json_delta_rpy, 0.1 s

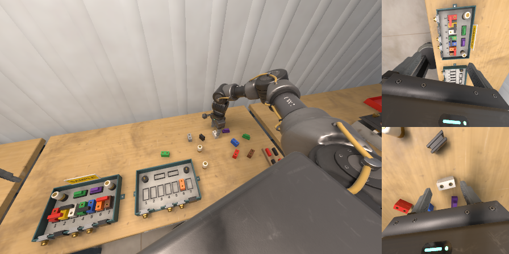R 546 -456 73, -1 0 -100, 98 -19 -1, 68. L 430 370 373, 0 0 -100, 84 -54 0, 110. Base. Head -28 49. Camera 119 -38 757, 58 -31 -75, -48 -88 0

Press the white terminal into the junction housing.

{"right": {"position": {"x": -0.4, "y": -1.7, "z": -1.0}, "rotation": {"roll": -0.1, "pitch": -0.2, "yaw": 0.1}}}
